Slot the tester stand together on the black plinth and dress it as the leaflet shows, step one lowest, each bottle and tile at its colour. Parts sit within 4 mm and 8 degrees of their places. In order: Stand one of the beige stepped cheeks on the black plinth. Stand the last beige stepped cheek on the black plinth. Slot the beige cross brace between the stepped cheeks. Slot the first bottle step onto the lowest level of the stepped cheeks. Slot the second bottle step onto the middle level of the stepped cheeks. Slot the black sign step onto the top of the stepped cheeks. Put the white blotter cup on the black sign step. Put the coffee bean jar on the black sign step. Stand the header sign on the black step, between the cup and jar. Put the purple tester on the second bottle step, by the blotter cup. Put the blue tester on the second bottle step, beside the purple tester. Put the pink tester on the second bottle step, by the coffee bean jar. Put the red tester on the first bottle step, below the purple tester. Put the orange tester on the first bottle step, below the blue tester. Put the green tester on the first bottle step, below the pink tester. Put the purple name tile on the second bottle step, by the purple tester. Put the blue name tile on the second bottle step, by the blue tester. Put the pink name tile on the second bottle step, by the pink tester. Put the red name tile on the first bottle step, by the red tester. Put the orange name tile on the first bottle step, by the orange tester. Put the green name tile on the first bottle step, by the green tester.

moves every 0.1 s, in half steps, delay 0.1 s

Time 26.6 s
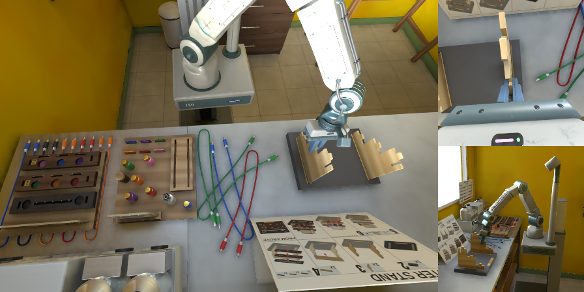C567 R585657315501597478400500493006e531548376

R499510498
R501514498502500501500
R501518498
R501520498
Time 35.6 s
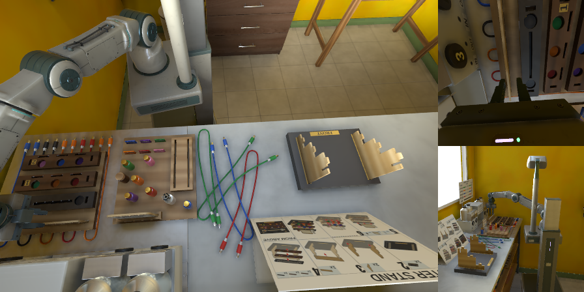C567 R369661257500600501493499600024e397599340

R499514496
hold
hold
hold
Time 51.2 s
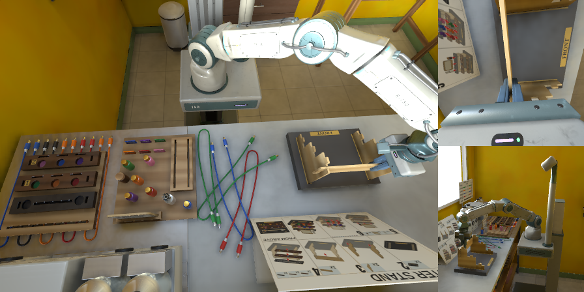C567 R627650298500600500493500600006e562580356

hold
R500504500501500498516
hold
hold
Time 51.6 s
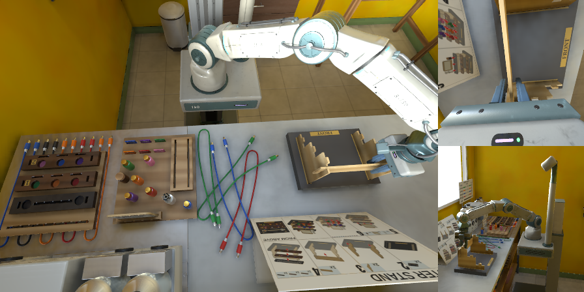C567 R627651298500600501493499600022e562580356

hold
hold
hold
R500480500
R498460499
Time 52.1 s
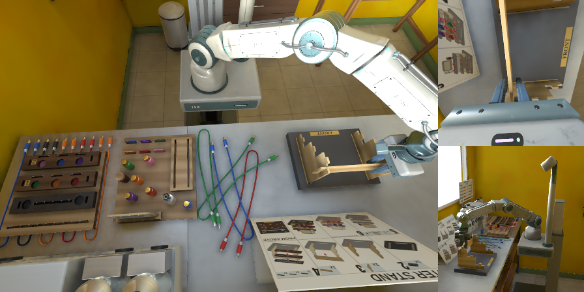C567 R627650298500600501493499600022e562580356

R492436500
R479428500
R444446501
R406474501
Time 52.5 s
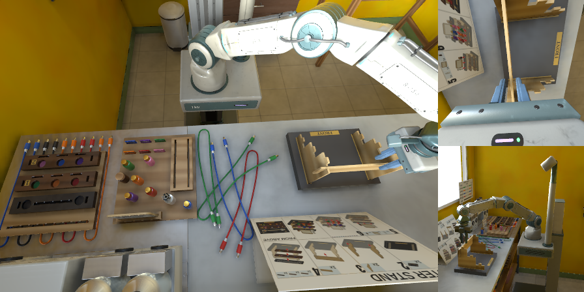C567 R622637298501600500493500600022e558572358

R385492501
R381498502499500502540
R383502502499500502540
R384502500500500500529
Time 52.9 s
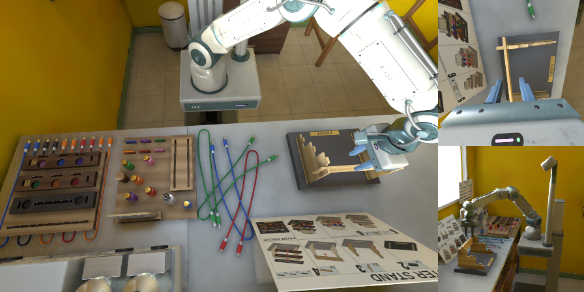C567 R598637298500600500493500600062e544555364

R382504498
R384508498
R384510498
R384512498
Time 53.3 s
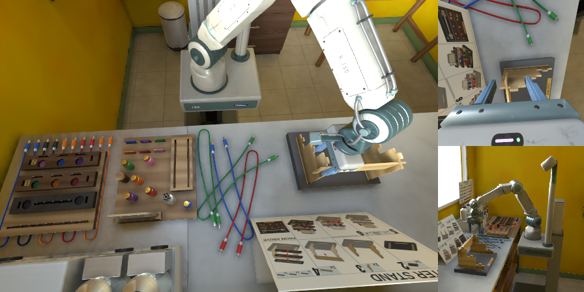C567 R574638298501600500493500600065e531546368

R383514496
R385516497
R385514497
R385514497
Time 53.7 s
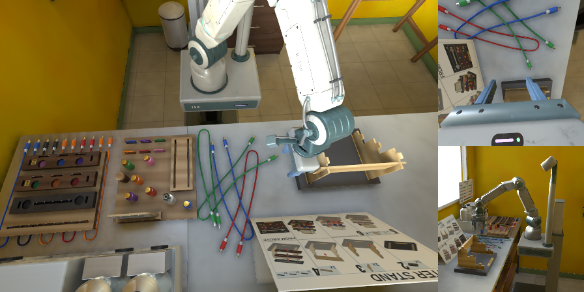C567 R550641298501600500493500600065e520541370

R385514497
R385516497501500502500
R385514497
R385514497
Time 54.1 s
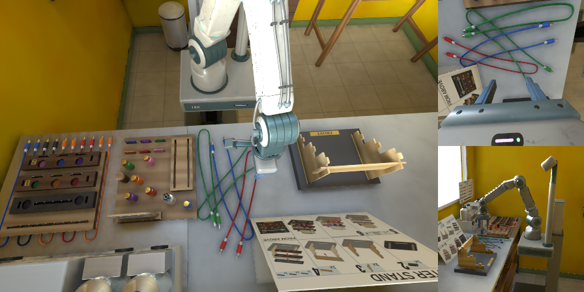C567 R526644297500600500493500600065e512539370

R385514497
R385514497
R385516497
R385516497
